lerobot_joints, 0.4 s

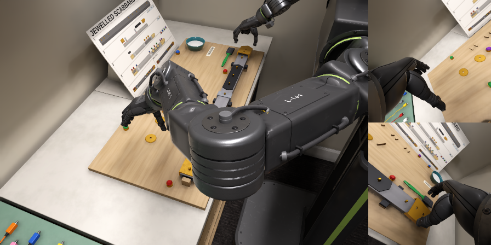R joints 62 100 -95 130 33 -38 60, 373 -396 104, 1 -5 -100, 100 -1 1, 65, tips 13 0 105, 20 78 105, 5 78 105, -8 34 56, -18 33 50. L joints 109 62 -122 122 51 -57 75, 501 237 185, 0 0 -100, -100 0 0, 81, tips 13 10 103, 18 -89 104, 3 -90 105, -11 -90 102, -24 -88 86. Torso joints 734. Base. Camera 190 703 744, 28 -64 -71, -93 -37 -3
{"right_j1.pos": 62.2, "right_j2.pos": 100.0, "right_j3.pos": -95.1, "right_j4.pos": 129.8, "right_j5.pos": 32.5, "right_j6.pos": -37.8, "right_j7.pos": 60.1, "right_grip.pos": 80, "right_thumb_x.pos": 12.5, "right_thumb_y.pos": 0.5, "right_thumb_z.pos": 104.5, "right_index_x.pos": 19.5, "right_index_y.pos": 77.7, "right_index_z.pos": 105.4, "right_middle_x.pos": 5.2, "right_middle_y.pos": 78.1, "right_middle_z.pos": 105.4, "right_ring_x.pos": -8.4, "right_ring_y.pos": 34.1, "right_ring_z.pos": 55.7, "right_little_x.pos": -18.1, "right_little_y.pos": 32.9, "right_little_z.pos": 49.8, "left_j1.pos": 108.7, "left_j2.pos": 62.0, "left_j3.pos": -122.4, "left_j4.pos": 122.4, "left_j5.pos": 51.3, "left_j6.pos": -56.7, "left_j7.pos": 75.0, "left_grip.pos": 100, "left_thumb_x.pos": 12.7, "left_thumb_y.pos": 10.4, "left_thumb_z.pos": 103.3, "left_index_x.pos": 17.7, "left_index_y.pos": -89.1, "left_index_z.pos": 104.2, "left_middle_x.pos": 3.4, "left_middle_y.pos": -89.6, "left_middle_z.pos": 105.2, "left_ring_x.pos": -10.5, "left_ring_y.pos": -90.1, "left_ring_z.pos": 102.1, "left_little_x.pos": -23.7, "left_little_y.pos": -87.9, "left_little_z.pos": 85.7, "t1.pos": 733.6, "forward.pos": 0.0, "left.pos": 0.0, "turn_left.pos": 0.0}

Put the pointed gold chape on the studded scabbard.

{"right_j1.pos": 55.7, "right_j2.pos": 103.0, "right_j3.pos": -91.6, "right_j4.pos": 121.5, "right_j5.pos": 56.0, "right_j6.pos": -17.9, "right_j7.pos": 44.5, "right_grip.pos": 81, "right_thumb_x.pos": 12.6, "right_thumb_y.pos": 0.4, "right_thumb_z.pos": 104.5, "right_index_x.pos": 19.5, "right_index_y.pos": 77.7, "right_index_z.pos": 105.4, "right_middle_x.pos": 5.2, "right_middle_y.pos": 78.3, "right_middle_z.pos": 105.6, "right_ring_x.pos": -8.5, "right_ring_y.pos": 34.1, "right_ring_z.pos": 55.0, "right_little_x.pos": -18.0, "right_little_y.pos": 33.0, "right_little_z.pos": 49.6, "left_j1.pos": 108.7, "left_j2.pos": 62.0, "left_j3.pos": -122.5, "left_j4.pos": 122.4, "left_j5.pos": 51.3, "left_j6.pos": -56.7, "left_j7.pos": 75.0, "left_grip.pos": 100, "left_thumb_x.pos": 12.7, "left_thumb_y.pos": 10.4, "left_thumb_z.pos": 103.3, "left_index_x.pos": 17.7, "left_index_y.pos": -89.1, "left_index_z.pos": 104.2, "left_middle_x.pos": 3.4, "left_middle_y.pos": -89.6, "left_middle_z.pos": 105.2, "left_ring_x.pos": -10.5, "left_ring_y.pos": -90.1, "left_ring_z.pos": 102.1, "left_little_x.pos": -23.7, "left_little_y.pos": -87.9, "left_little_z.pos": 85.7, "t1.pos": 733.6, "forward.pos": 0.0, "left.pos": 0.1, "turn_left.pos": 0.0}
